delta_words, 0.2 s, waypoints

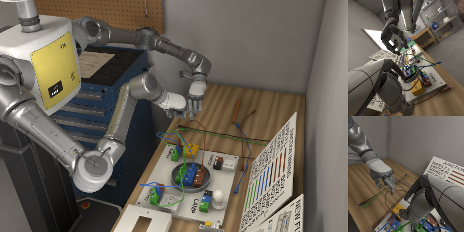R -12 756 1130, -1 93 36, 100 0 3, 14, tips 15 29 134, 16 72 136, 7 47 80, -11 43 71. L 56 835 1238, -5 95 -30, 16 31 94, 42, tips 12 -11 131, 16 -91 132, 7 -47 80, -11 -43 71. Base. Camera 966, -2 56 83, 100 3 0

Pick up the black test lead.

R right 1t501500500i500500500m500500500r500500499 L right 36 down 24 away 24 tipaway 6 cw 4 tipright 1 close 12t502491491i500509491m500500500r500500500 B500500500
